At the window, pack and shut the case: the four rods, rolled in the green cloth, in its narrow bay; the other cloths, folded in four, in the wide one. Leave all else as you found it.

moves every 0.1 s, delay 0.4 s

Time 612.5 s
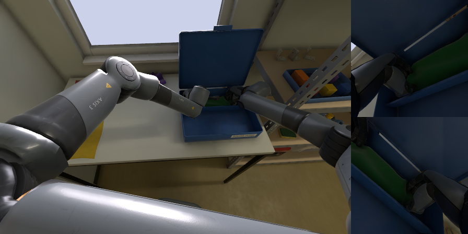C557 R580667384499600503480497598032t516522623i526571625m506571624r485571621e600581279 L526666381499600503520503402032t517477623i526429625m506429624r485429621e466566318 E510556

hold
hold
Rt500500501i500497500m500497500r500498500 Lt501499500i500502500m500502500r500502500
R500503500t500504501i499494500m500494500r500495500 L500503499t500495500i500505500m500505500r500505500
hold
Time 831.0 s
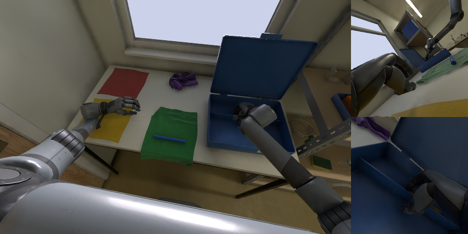C557 R584665356501600507514493599049t516515624i526579624m506582626r487540567e601608242 L451657363579559514442581489022t517472624i525434625m506434625r486434621e420604289 E510556

hold
hold
Rm500498500
hold
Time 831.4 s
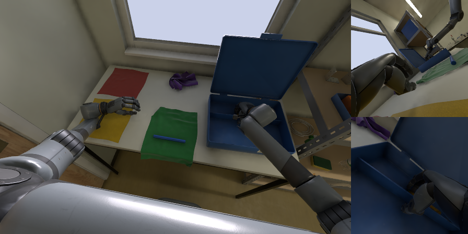C557 R584665356501600506514493599048t516515624i526579624m506580625r487540567e601608242 L451657363579559514442581489022t517472624i525434625m506434625r486434621e420604289 E510556

hold
R500498500
R500495500
R500490500
R501486500
R503484500m500501500
R505482500
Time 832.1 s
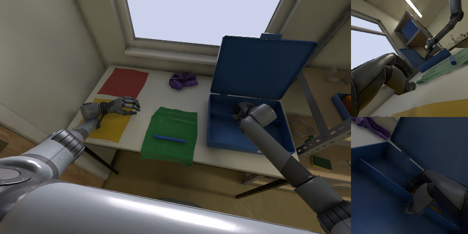C557 R584665356501600506514493599048t516515624i526579624m506580625r487540567e601608242 L451657363579559514442581489022t517472624i525434625m506434625r486434621e420604289 E510556

R508483500
R510485500
R507492499
hold
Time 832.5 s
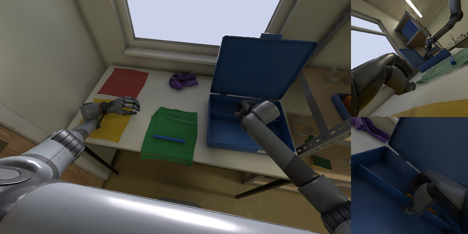C557 R584660356501600507515493599047t516515624i526579624m506578625r487540567e603606242 L451657363579559514442581489022t517472624i525434625m506434625r486434621e420604289 E510556

R500500500
hold
hold
hold
